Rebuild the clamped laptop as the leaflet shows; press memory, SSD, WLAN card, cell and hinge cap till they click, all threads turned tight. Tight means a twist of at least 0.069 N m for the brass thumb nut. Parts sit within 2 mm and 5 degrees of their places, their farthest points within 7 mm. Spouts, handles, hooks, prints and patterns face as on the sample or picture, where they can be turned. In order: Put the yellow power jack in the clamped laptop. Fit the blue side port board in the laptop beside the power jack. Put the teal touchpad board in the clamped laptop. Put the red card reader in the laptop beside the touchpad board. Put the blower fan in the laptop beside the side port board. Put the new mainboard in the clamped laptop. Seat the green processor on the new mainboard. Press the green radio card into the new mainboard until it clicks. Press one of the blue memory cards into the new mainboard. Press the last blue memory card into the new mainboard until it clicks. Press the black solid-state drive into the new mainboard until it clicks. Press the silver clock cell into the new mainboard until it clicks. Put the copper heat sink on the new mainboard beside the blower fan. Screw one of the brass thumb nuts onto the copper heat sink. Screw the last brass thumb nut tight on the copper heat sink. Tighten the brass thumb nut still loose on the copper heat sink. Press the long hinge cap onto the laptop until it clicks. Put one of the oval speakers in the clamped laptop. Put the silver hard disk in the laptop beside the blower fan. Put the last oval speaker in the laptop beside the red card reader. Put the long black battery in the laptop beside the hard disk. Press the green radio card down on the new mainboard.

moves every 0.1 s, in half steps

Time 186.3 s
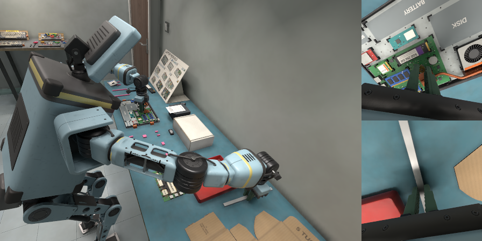C536 R589679361500600500534500406012e516613339 L450673510500600500528500596012e381607541

hold
hold
L501500501500500500510
L501500501500500500507
L500500500
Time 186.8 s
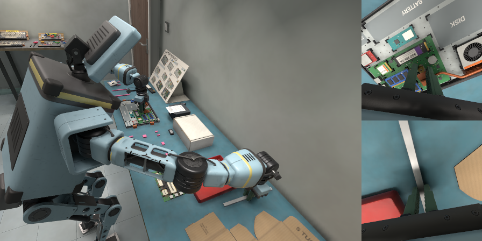C536 R589679361500600500534500406012e516613339 L451673510500600500529500596019e381607541

hold
L500500500500494500500
L500498500500470500500
L500494500500442500500
L500492500500416500500e500492500
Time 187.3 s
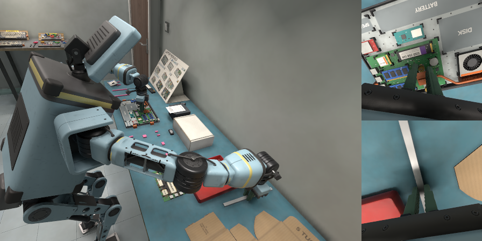C536 R589679361500600500534500406012e516613339 L451673510500600500500500600019e380608541

L500490500501398501500e500490500
L500488500501390501500e500494500
L503490500500388500500e500496500
L504494501500386500500e500496500
L510496504500386500500
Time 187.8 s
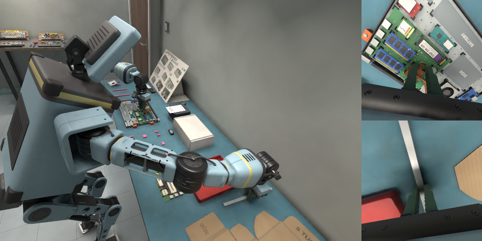C536 R589678361500600500534500406012e516613339 L451670510500600500414500552019e381606541

L514498506500388500500
L514500506501388501500e513498496
L514500506501388501500e513494496
L517500506500388500500e513498496
L516500507500388500500e509502497
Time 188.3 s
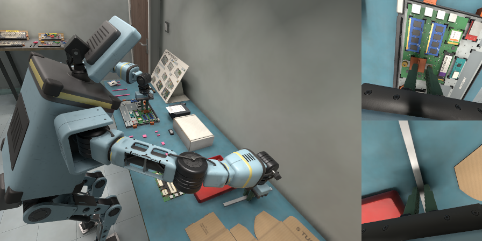C536 R589679361500600500534500406012e516613339 L455670512500600500412500452019e383606540

L516500507500386500500e510496496
L516500507500388500500
L516500507500388500500
L514502506501388501500
L516500507501388501500e514494494
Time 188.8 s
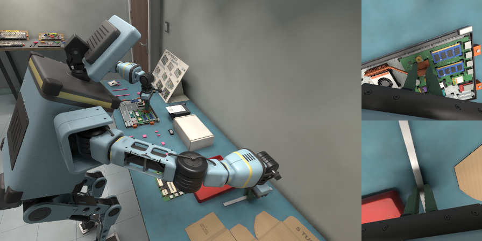C536 R589679361500600500534500406012e516613339 L459670513500600500496500400019e386606539

L517500506500386500500e514490494
L517498506501388499500
L514500506500388500500
L513500507500388500500
L507504504500388500500e506498497
